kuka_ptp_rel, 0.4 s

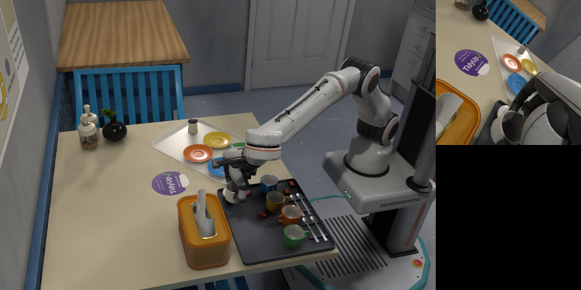R joints -29 37 66 -72 118 81, 652 190 838, 1 1 -100, 0 -100 -1, 29, tips 21 31 162, 23 102 161, 9 62 93, -14 58 83, -31 58 75. Torso joints 299. Base. Camera 950 1082 1655, -22 -79 -57, -97 25 3

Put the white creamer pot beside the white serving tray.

PTP_REL {A1 8.31, A2 -3.21, A3 4.05, A4 1.76, A5 -7.49, A6 -2.36}
GRIP(14.9)
SET_middle({middle_x 0.0, middle_y 0.5, middle_z -1.6})
SET_ring({ring_x 0.1, ring_y 0.9, ring_z -0.9})
SET_little({little_x -0.4, little_y 0.6, little_z -1.1})
